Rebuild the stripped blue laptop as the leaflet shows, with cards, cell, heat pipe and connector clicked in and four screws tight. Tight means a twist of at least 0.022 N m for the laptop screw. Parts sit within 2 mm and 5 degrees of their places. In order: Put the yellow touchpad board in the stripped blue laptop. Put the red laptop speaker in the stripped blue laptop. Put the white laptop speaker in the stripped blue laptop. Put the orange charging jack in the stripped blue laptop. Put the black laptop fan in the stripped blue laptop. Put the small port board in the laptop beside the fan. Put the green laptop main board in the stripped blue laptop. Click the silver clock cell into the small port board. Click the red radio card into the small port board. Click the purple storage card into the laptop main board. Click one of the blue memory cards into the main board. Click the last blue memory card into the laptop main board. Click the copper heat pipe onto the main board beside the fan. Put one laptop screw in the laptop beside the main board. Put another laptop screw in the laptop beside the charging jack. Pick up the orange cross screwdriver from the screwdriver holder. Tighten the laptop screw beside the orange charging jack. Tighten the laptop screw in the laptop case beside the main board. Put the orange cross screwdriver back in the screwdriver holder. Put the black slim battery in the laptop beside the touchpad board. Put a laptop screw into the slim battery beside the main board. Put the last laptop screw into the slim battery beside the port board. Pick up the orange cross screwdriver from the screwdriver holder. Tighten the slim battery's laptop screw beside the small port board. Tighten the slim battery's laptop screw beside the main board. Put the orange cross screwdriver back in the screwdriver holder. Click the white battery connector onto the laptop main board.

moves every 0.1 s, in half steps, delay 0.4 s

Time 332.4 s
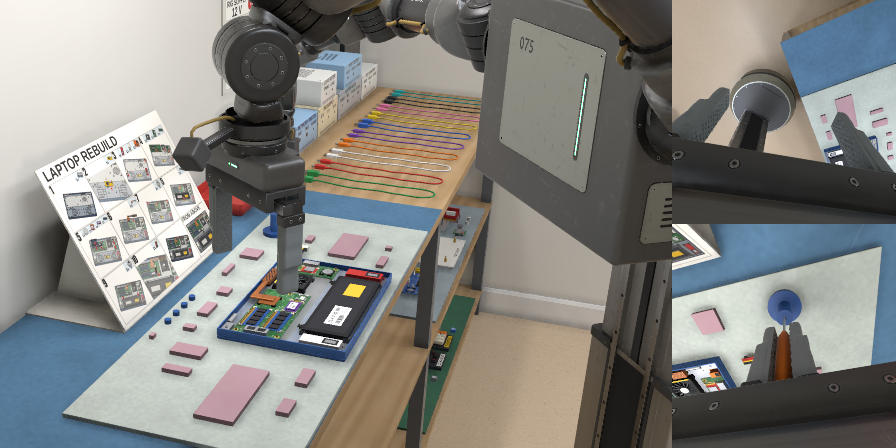C521 R476665709500600500528500596013e524563686 L484599473500600500438500578110e536497448

R500520500
R500508500
hold
hold
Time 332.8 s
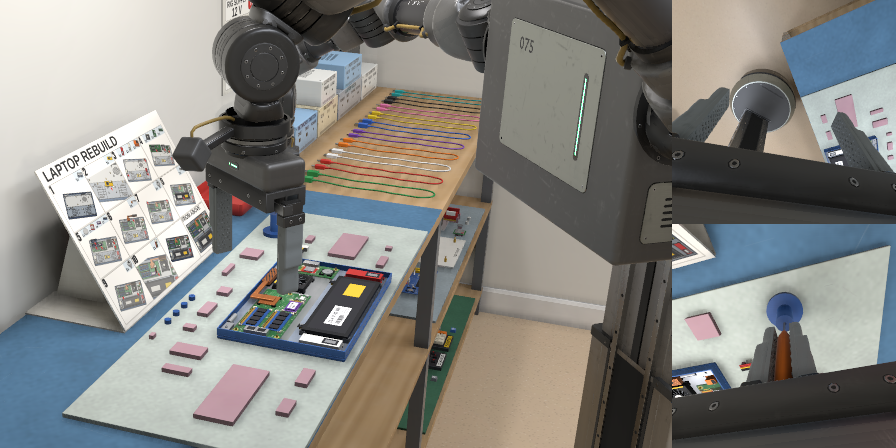C521 R476670709500600500528500596013e522565685 L484599473500600500438500578110e536497448

R502500498500500500516
hold
R500500500
hold
hold
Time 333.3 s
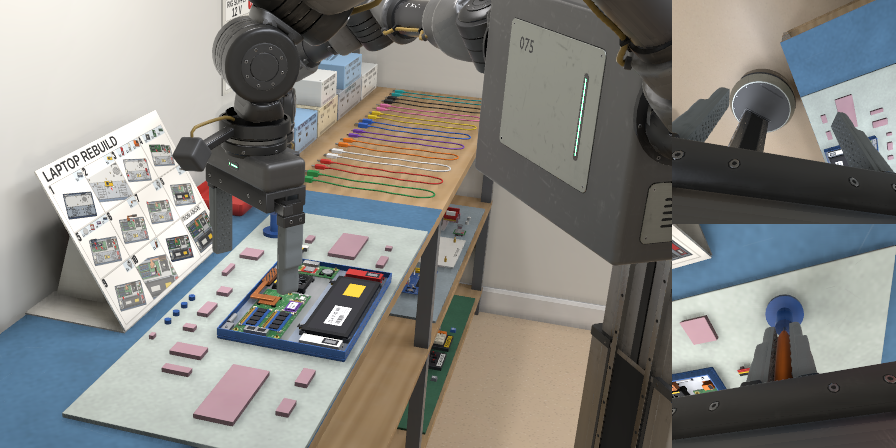C521 R476672709500600500528500596013e521567684 L484599473500600500438500578110e536497448

hold
hold
hold
R500494500
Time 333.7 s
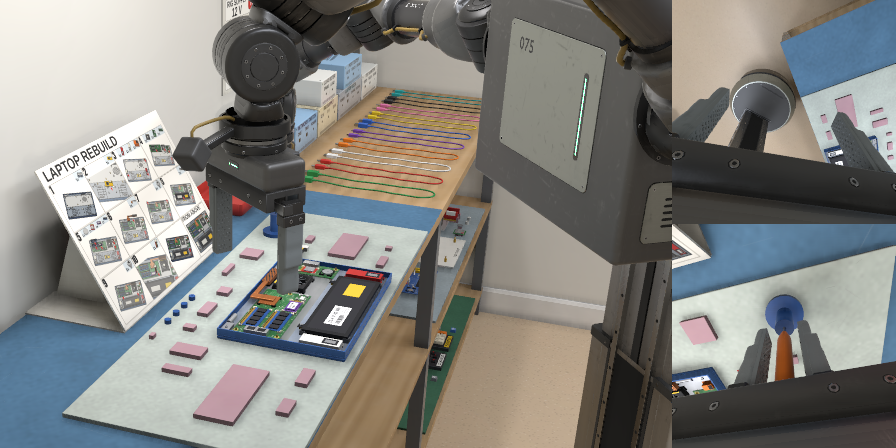C521 R476672709500600500528500596029e521567684 L484599473500600500438500578110e536497448

R500488500
R500478500
R502466498
R502438500
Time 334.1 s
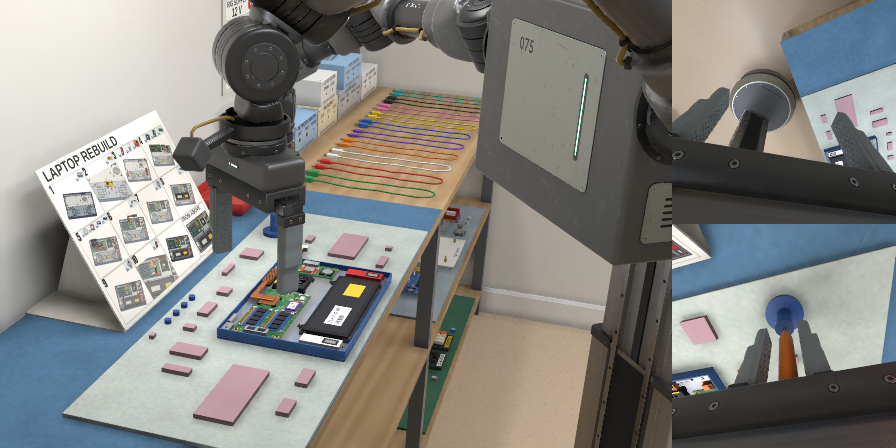C521 R476672709500600500528500596029e521567684 L484599473500600500438500578110e536497448

R502414500
R500402500
R500408498
R504432496500506498500
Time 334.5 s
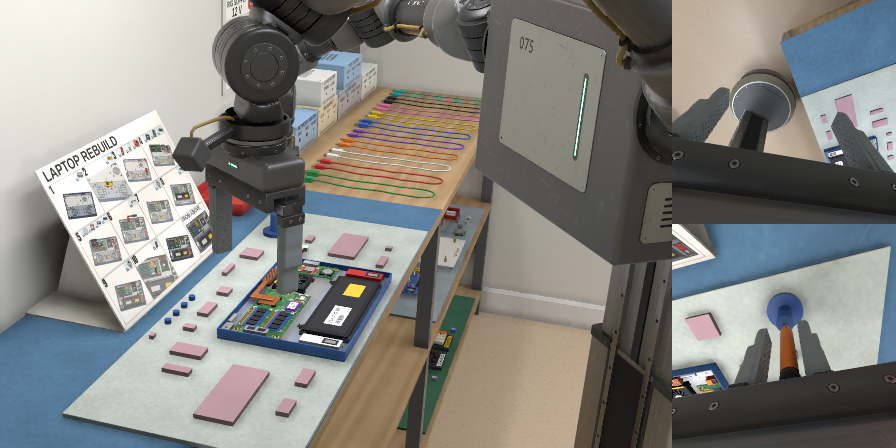C521 R476668709500600500528500596029e523565685 L484599473500600500438500578110e536497448

R507460493500518498500
R514484481500540498500
R522498472500562500503
R531508462500582500500
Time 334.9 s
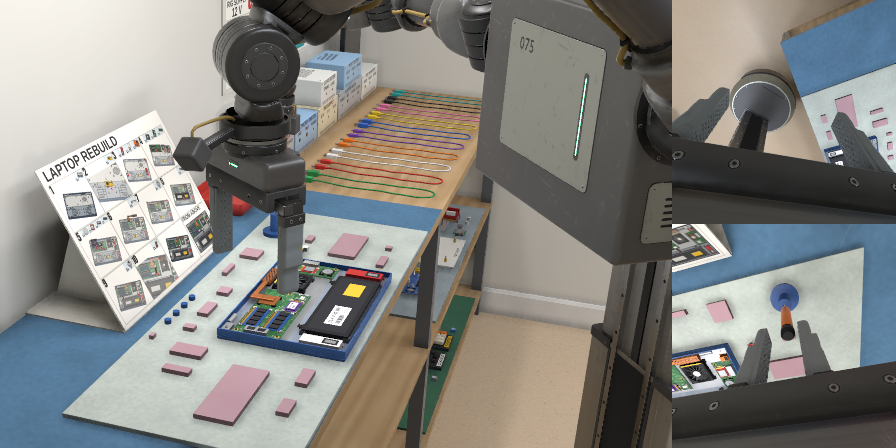C521 R476651709500600500528500596029e529559688 L484599473500600500438500578110e536497448

R538516457498596500500
R536538453498600500495e531502509 Le500500500
R536562453500600500500
R532586454500596500500
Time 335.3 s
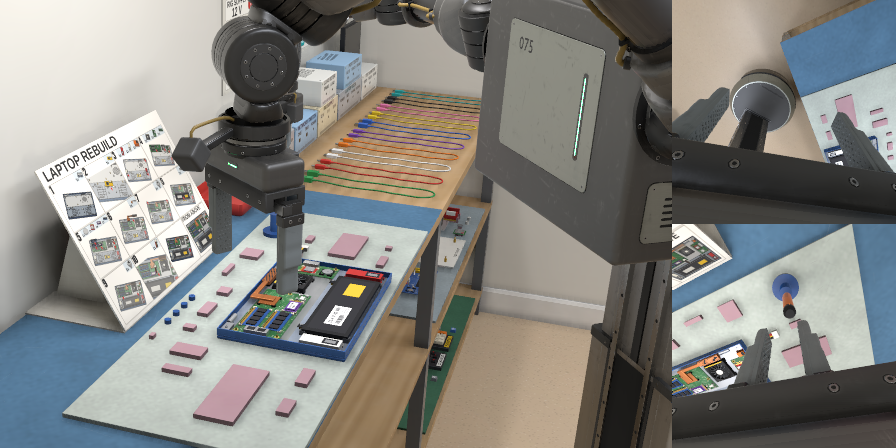C521 R478646706500600500551500586029e533557690 L484599473500600500438500578110e536497448

R533600461500592500500
R529598464498578500500
R522582472500562500500
R514564481500540500500
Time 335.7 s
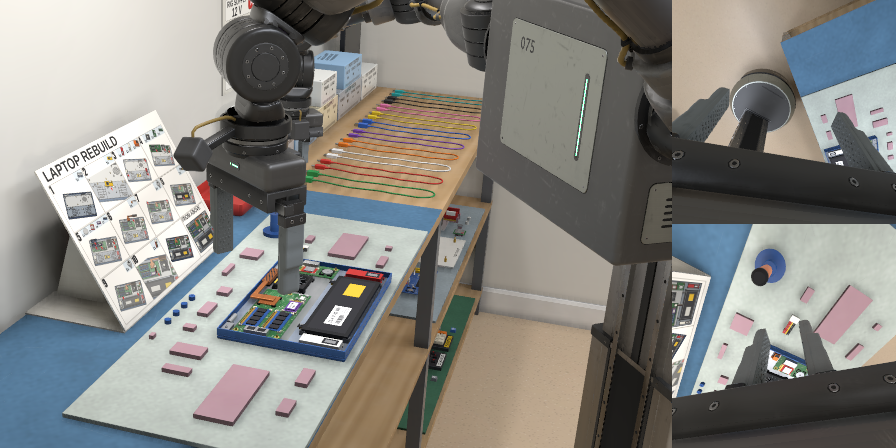C521 R486653697500600500593500536028e540556692 L484599472500600500438500578110e536497448

R509552491500522502500
R504538496
R500524498
R500510500500500500500
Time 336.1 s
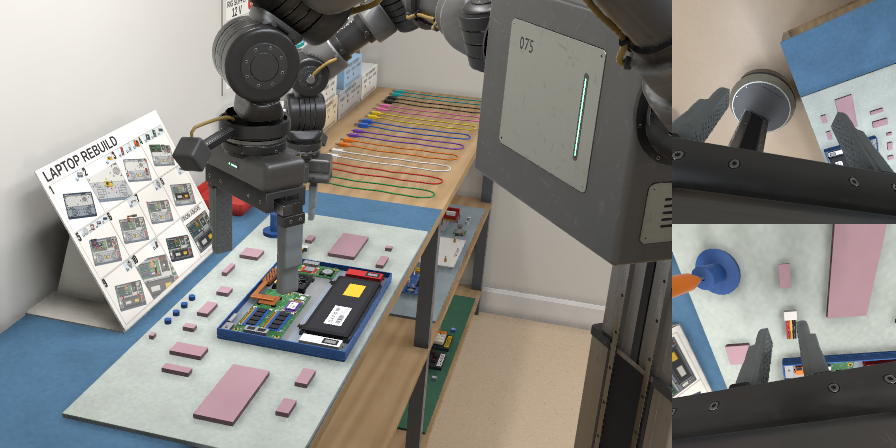C521 R491672690501600500598499482027e535559690 L484599473500600500438500578110e536497448

hold
hold
hold
hold
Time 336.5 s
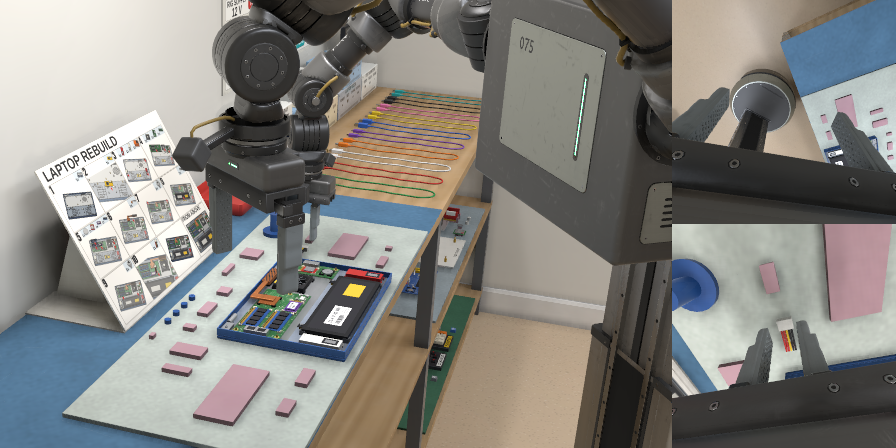C521 R492680689500600500596500472027e531562689 L484599473500600500438500578110e536497448

R500504500
R500508500
R500516498
R502520498
R502520498
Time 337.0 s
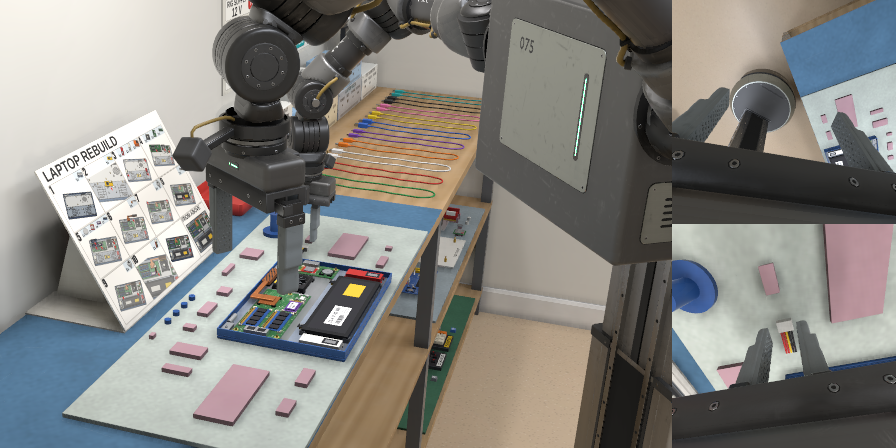C521 R492681689500600500596500472027e531562689 L484599473500600500438500578110e536497448

R502514500
R500506500502502500500
hold
R500500498500500500500
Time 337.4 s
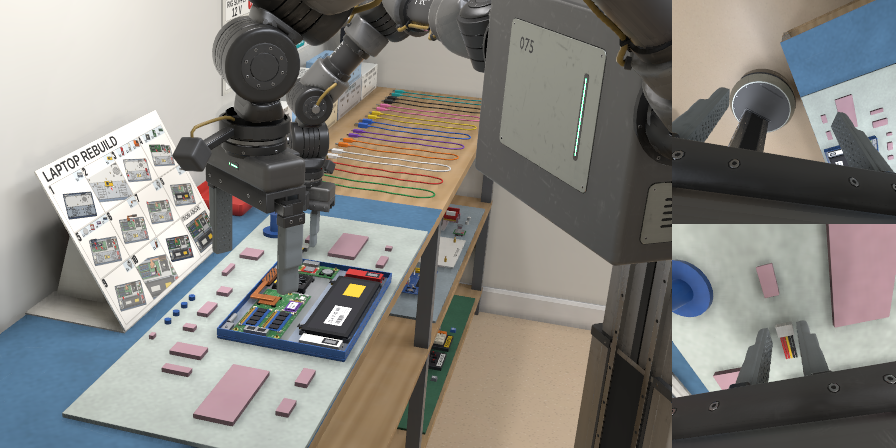C521 R492684689500600500596500472027e529563688 L484599473500600500438500578110e536497448

R500500500500500500472
R500500500500500500500
hold
hold
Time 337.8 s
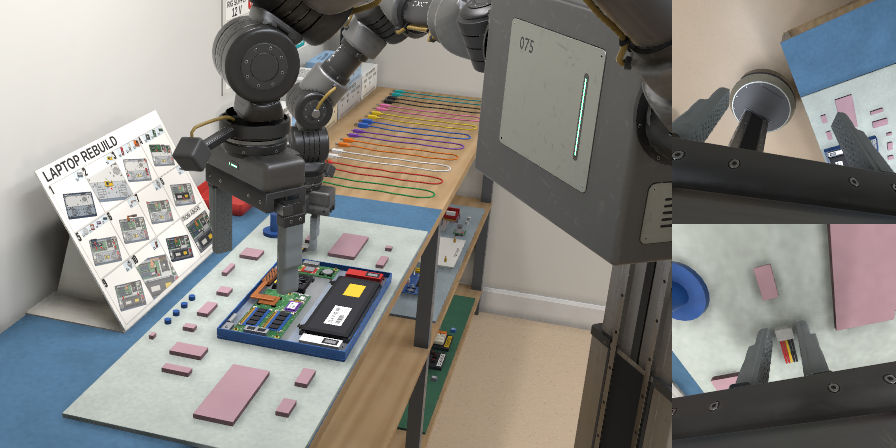C521 R492685689500600500596500471027e528564688 L484599473500600500438500578110e536497448

hold
hold
hold
hold
R502486500
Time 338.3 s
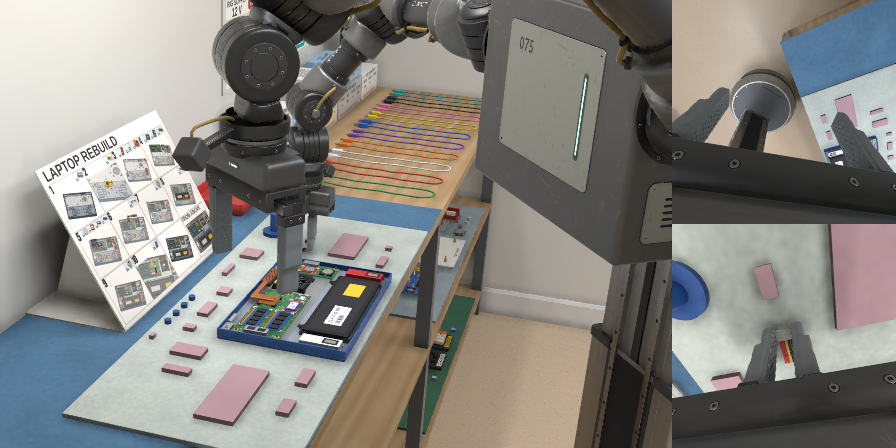C521 R492685689500600500596500471017e528564687 L484599473500600500438500578110e536497448

R502470498500498500500
R501452486500488500500
R501444466500476500500
R501456436500454500500
R501476410500434500500
R503494388500420498500
R504500378500412498500
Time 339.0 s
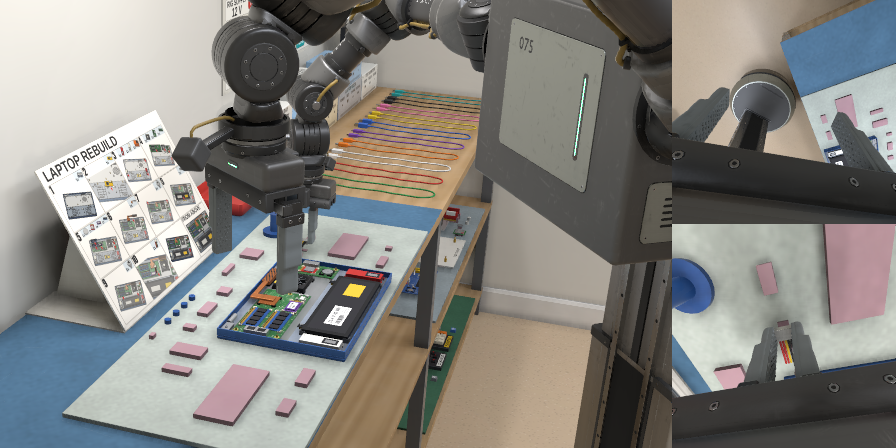C521 R492680688500600500597500474017e531562689 L484599473500600500438500578110e536497448

R503502372498408500500
R503500372498408500500
R504500374500408500500e431524466
R504502376500410500500e419524455
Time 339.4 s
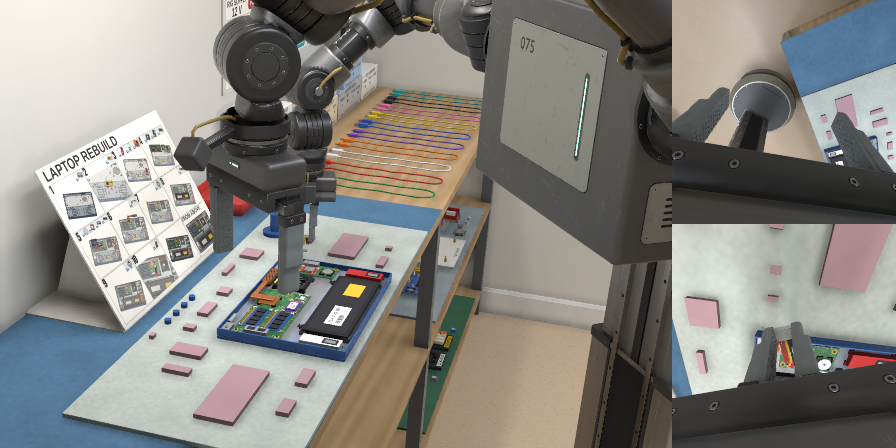C521 R493674672500600501599500515017e532560689 L484599473500600500438500578110e536497448

R501508392500422500500
R503516414500438498500
R503520444500460498500
R502518470498478500500
